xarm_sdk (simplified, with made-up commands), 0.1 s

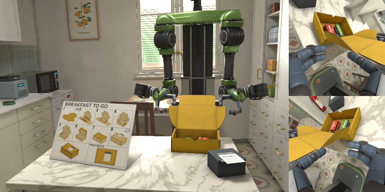R 430 -151 1035, 52 63 -58, 42 -78 -47, 48, tips 0 -33 130, 12 32 131, -12 32 131. L 437 152 1033, 50 -65 -57, -46 -76 46, 48, tips 0 33 130, 12 -32 131, -12 -32 131. Base. Camera 1883 21 1381, -96 -21 -18, -21 98 -4
right.set_servo_cartesian([430.2, -150.9, 1034.9, -141.1, -41.8, 0.2])
right.set_gripper_position(326)
right.move_thumb(0.0, -33.3, 129.6)
right.move_index(11.5, 31.9, 130.5)
right.move_middle(-11.5, 32.4, 130.5)
left.set_servo_cartesian([437.2, 152.3, 1033.2, 141.2, -42.6, -2.8])
left.set_gripper_position(326)
left.move_thumb(0.0, 33.5, 129.5)
left.move_index(11.5, -31.7, 130.5)
left.move_middle(-11.5, -32.2, 131.0)
base.move(0.0, 0.0, 0.0)

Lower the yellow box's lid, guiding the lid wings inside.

right.set_servo_cartesian([421.7, -124.5, 1028.1, -150.5, -53.3, 9.7])
right.set_gripper_position(325)
right.move_thumb(0.0, -33.5, 129.7)
right.move_index(11.5, 32.2, 130.6)
right.move_middle(-11.5, 32.3, 131.2)
left.set_servo_cartesian([431.7, 128.4, 1028.4, 152.2, -54.5, -15.1])
left.set_gripper_position(324)
left.move_thumb(0.0, 33.1, 129.8)
left.move_index(11.5, -31.6, 130.6)
left.move_middle(-11.5, -31.6, 131.2)
base.move(0.0, 0.1, 0.0)
